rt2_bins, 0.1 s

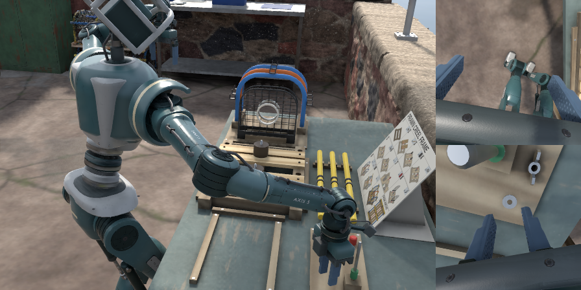R 231 -671 64, 0 0 -100, -34 -94 -1, 34. L 400 362 358, 0 -1 -100, 26 -97 1, 110. Base. Camera -523 -1183 826, 56 71 -43, 79 -61 2

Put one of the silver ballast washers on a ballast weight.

0 128 128 125 128 128 128 176 128 128 128 128 128 128 0 128 128 128
